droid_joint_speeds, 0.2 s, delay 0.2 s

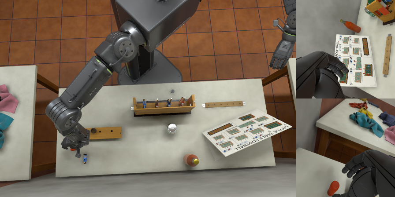R joints 45 83 -127 78 45 -39 -168, 111 -684 732, 20 -23 -95, -78 -62 -2, 42, tips 13 12 104, 18 67 105, 3 67 105, -10 67 102, -23 69 91. L joints 99 77 -113 104 113 -39 -69, 501 320 991, 33 9 -94, -26 97 0, 50, tips 13 -8 105, 18 -71 105, 3 -71 105, -11 -71 102, -23 -73 92. Torso joints 775. Base. Camera 387 -371 1946, -16 14 -98, 68 73 0

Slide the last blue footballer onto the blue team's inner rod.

[0.00, -0.01, 0.00, -0.03, 0.05, 0.01, -0.05, 0.48, 0.000, 0.000, 0.000, 0.000, 0.000, 0.000, 0.000, 0.000, 0.000, 0.000, 0.000, 0.000, 0.000, 0.000, 0.000, 0.00, 0.00, 0.00, 0.00, 0.00, 0.00, 0.00, 0.37, 0.000, 0.000, 0.000, 0.000, 0.000, 0.000, 0.000, 0.000, 0.000, 0.000, 0.000, 0.000, 0.000, 0.000, 0.000, 0.000, 0.000, 0.000, 0.00]
